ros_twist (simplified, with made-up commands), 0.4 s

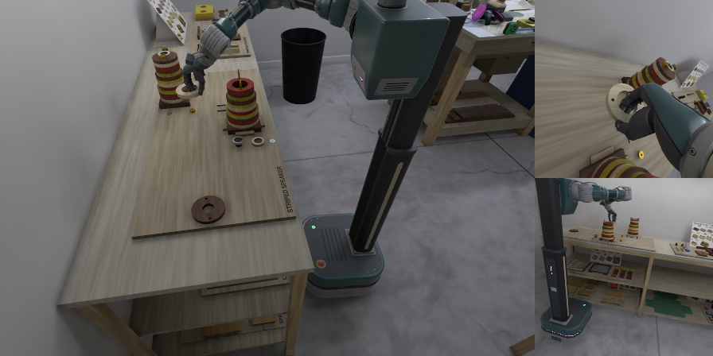R 622 -189 1042, 1 0 -100, 81 -58 1, 16, tips 15 32 124, 23 63 125, 5 63 125, -10 40 58, -21 40 52. Base. Camera 416 816 1584, -3 -70 -71, -100 6 -1

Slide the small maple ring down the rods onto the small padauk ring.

twist: {linear: {x: -0.176, y: -0.001, z: 0.184}, angular: {x: -0.01, y: 0.01, z: 0.21}}
gripper: {position: 0.001}
thumb: {thumb_x: -0.002, thumb_y: -0.019, thumb_z: 0.015}
index: {index_x: 0.003, index_y: 0.008, index_z: 0.004}
middle: {middle_x: 0.000, middle_y: 0.008, middle_z: 0.008}
ring: {ring_x: -0.002, ring_y: 0.004, ring_z: -0.004}
little: {little_x: 0.000, little_y: 0.000, little_z: 0.000}
cmd_vel: {linear: {x: 0.000, y: 0.000}, angular: {z: 0.000}}
